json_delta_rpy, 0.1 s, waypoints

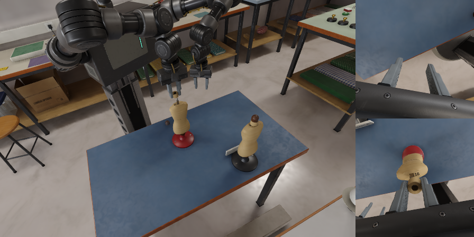R 448 -9 320, -1 0 -100, -36 -93 1, 26. L 380 240 182, 0 0 -100, -87 -49 0, 48. Base. Camera 947 -413 809, -55 44 -71, 70 70 -11

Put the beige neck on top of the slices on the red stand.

{"right": {"position": {"x": 0.7, "y": 8.9, "z": -10.3}, "rotation": {"roll": 0.6, "pitch": -0.2, "yaw": 0.0}, "grip": 0.16}, "left": {"position": {"x": -0.1, "y": -1.8, "z": 0.4}, "rotation": {"roll": 0.2, "pitch": 0.0, "yaw": -0.6}}, "base": {"forward": -0.9, "left": 0.0, "turn_left": 0.0}}
